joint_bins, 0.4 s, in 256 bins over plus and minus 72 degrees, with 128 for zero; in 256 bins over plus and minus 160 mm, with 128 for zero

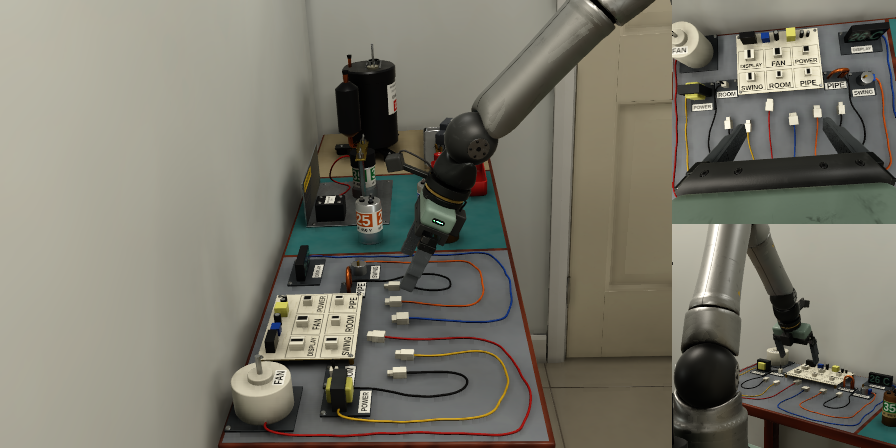R joints -30 34 -16 103 3 19 15, 632 155 115, 44 0 -90, 1 -100 0, 110. Torso joints 476. Camera 590 1291 700, 12 -91 -41, -99 -9 -8

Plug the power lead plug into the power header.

122 130 125 127 128 127 133 229 128
